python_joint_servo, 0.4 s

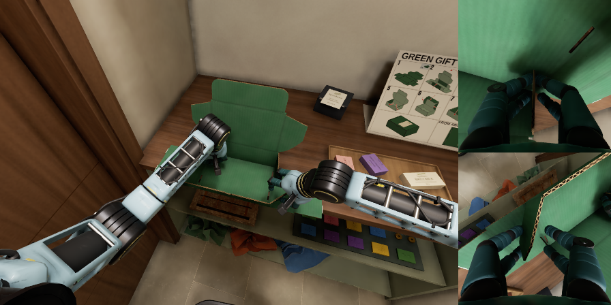R joints 59 47 -85 115 47 -59 17, 467 -85 871, 38 29 -88, 44 78 45, 31, tips 18 -25 132, 19 23 131, -19 23 131, -19 -23 131. L joints 32 8 -32 81 6 -91 -40, 572 150 844, 34 15 -93, -37 93 2, 0, tips 17 6 130, 19 -7 129, -19 -14 131, -19 13 132. Torso joints 730. Base. Head 10 50. Camera 124 12 1426, 63 11 -77, 17 -99 0
right.servo_j([1.036, 0.819, -1.486, 2.000, 0.814, -1.030, 0.290])
right.gripper.move(0.031)
right.move_thumb(0.018, -0.025, 0.132)
right.move_index(0.019, 0.023, 0.131)
right.move_middle(-0.019, 0.023, 0.131)
right.move_ring(-0.019, -0.023, 0.131)
left.servo_j([0.559, 0.148, -0.562, 1.409, 0.107, -1.593, -0.700])
left.gripper.move(0.000)
left.move_thumb(0.017, 0.006, 0.130)
left.move_index(0.019, -0.007, 0.129)
left.move_middle(-0.019, -0.014, 0.131)
left.move_ring(-0.019, 0.013, 0.132)
torso.move(0.730)
base.move(0.000, 0.000, 0.000)
head.move(0.172, 0.876)

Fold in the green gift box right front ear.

right.servo_j([1.135, 0.609, -1.540, 1.861, 0.868, -1.145, 0.046])
right.gripper.move(0.029)
right.move_thumb(0.018, -0.022, 0.130)
right.move_middle(-0.019, 0.023, 0.132)
right.move_ring(-0.019, -0.022, 0.131)
left.servo_j([0.550, 0.142, -0.570, 1.371, 0.105, -1.557, -0.696])
left.move_thumb(0.019, -0.016, 0.119)
left.move_index(0.019, 0.025, 0.107)
left.move_ring(-0.019, 0.013, 0.131)
torso.move(0.729)
